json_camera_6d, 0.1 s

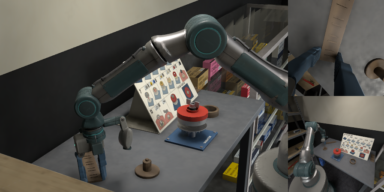R -134 245 1276, 10 91 40, 96 -20 21, 43. Base. Camera 719, -1 -93 -38
{"arm": {"position": [-0.134, 0.245, 1.276], "rotation": [-0.277, -0.363, 0.890, 0.955, -0.204, 0.214], "gripper": 0.043}, "base": [0.000, 0.000, 0.000]}

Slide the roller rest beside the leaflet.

{"arm": {"position": [-0.138, 0.242, 1.278], "rotation": [-0.260, -0.364, 0.894, 0.960, -0.200, 0.198], "gripper": 0.040}, "base": [0.000, 0.000, 0.000]}
